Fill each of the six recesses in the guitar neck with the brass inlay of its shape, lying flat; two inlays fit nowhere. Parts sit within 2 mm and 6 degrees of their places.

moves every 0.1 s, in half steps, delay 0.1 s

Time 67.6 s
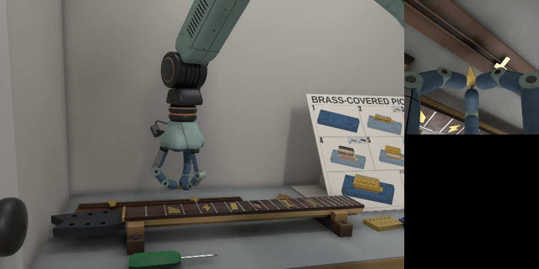C509 R491556406500600501593500537013t500485633i512507633m488507633e530440350

R535486484497412499500
R537488484500412500500
R535490484500412500500
R533492485499412498500
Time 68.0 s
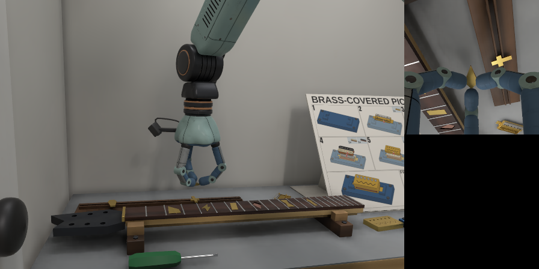C509 R499552402500600500550500587013t500485633i512507633m488507633e535435346

R535494486499412498500
R535494486500414500500
R537496484500414500500
R538496483499412498500
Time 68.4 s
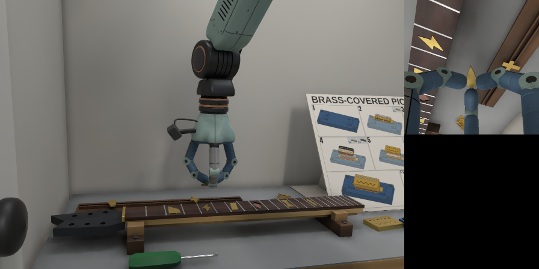C509 R507551399500600500486500599013t500485633i512507633m488507633e539431343

R540498482499412498500
R538500483499418498500
R540502482499426498500
R537504486500438500500
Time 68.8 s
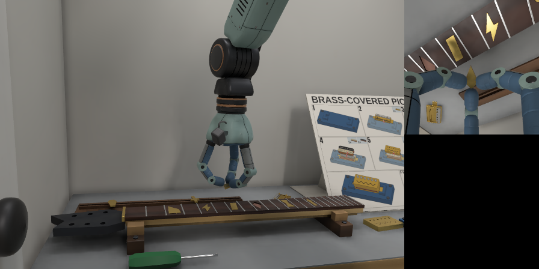C509 R515551395500600500428500570013t500485633i512507633m488507633e543427340

R535506486500450500500
R529506487499468498500
R520504490499484498500
R511504496
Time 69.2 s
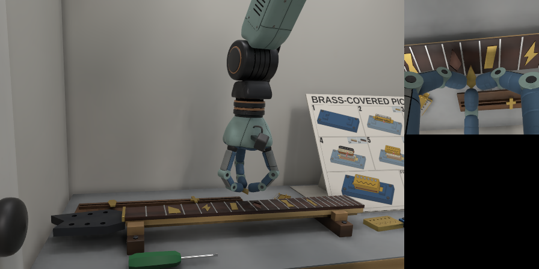C509 R523552392500600500408500539013t500485633i512507633m488507633e546426338

R506502498
R502500499500500500500
hold
hold
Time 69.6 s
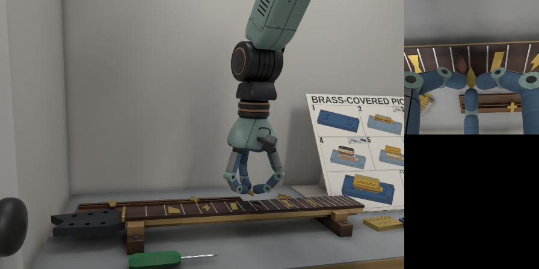C509 R525552391500600500407500536013t500485633i512507633m488507633e546425338

R511510496500498500500
R521518492500496500500
R518518495500496500500
R509516496
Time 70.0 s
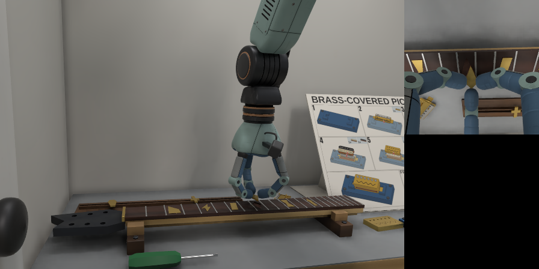C509 R527555390500600500406500535013t500485633i512507633m488507633e547425338

R504512499
R502508499
R500506500
hold
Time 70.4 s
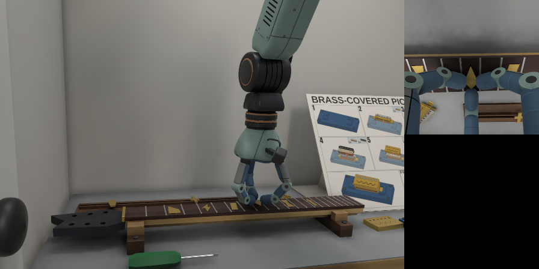C509 R528557390500600500406500534013t500485633i512507633m488507633e546426340

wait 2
Ri500499500
Rt500501500i499500500m501500500
Rt500498500i502501500m498501500
Rt500495500i504502500m496502500
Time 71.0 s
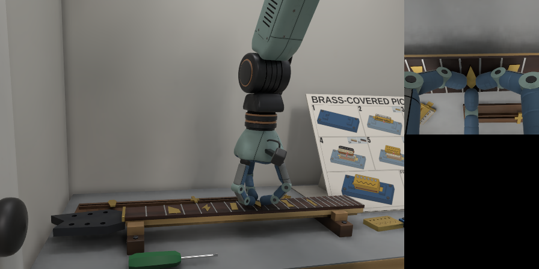C509 R528557390500600500406500534013t500485633i512507633m488507633e546426340

Ri505503500m494503500
hold
Ri502501500
hold
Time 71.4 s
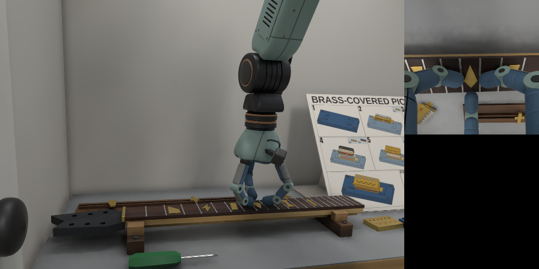C509 R528557390500600500406500534023t500480633i517510633m483509633e546426340

Rm500500499
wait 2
R500480500t500488501i510506500m490506500
R500458500t500485506i520512513m480512513
R501436497t500477514i519511513m481511513
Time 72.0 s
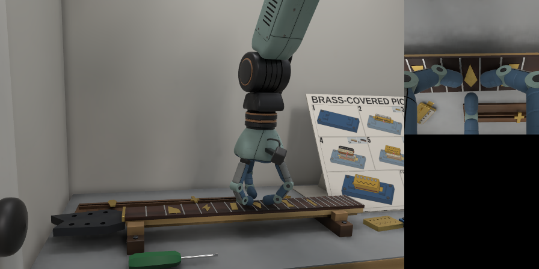C509 R528556390500600500406500534029t500477633i519511633m481511632e547426339

R502420495i513507509
R503404492t500490506i507504503m493504503
R502398489t500496502m496503502
R501402487t500499499m497502501
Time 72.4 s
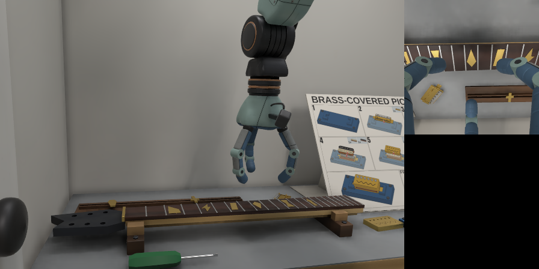C509 R529539389500600501406500534073t500455647i538522646m462522645e552420327

R502410484t500499500
R503426486
R503440486t500499500
R503458490
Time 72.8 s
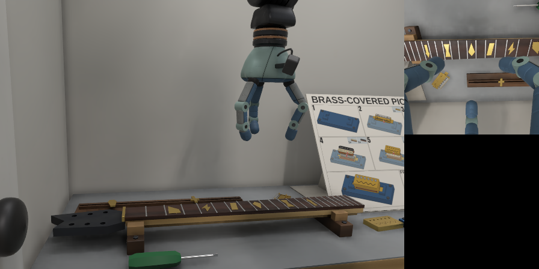C509 R529519385500600501406500534078t500453647i540524646m459524646e558416315

R502472493
R499486498
R500496500
hold
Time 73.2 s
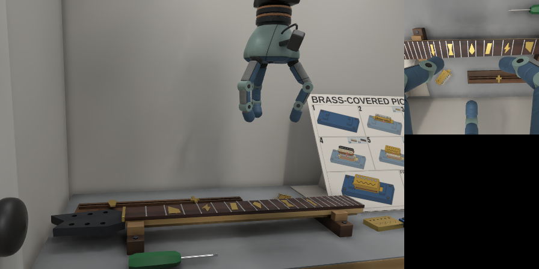C509 R530512383500600500406500534078t500453647i540524646m459524646e559415310

hold
hold
hold
hold
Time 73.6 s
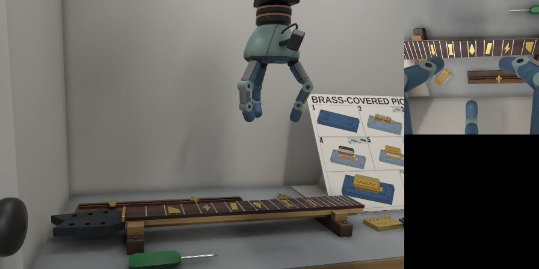C509 R530512383500600500406500534078t500453647i540524646m459524646e559415311

hold
hold
hold
hold
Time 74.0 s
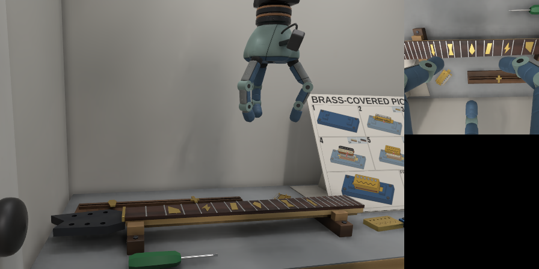C509 R530512384500600500406500534078t500453647i540524646m459524646e559415311

done
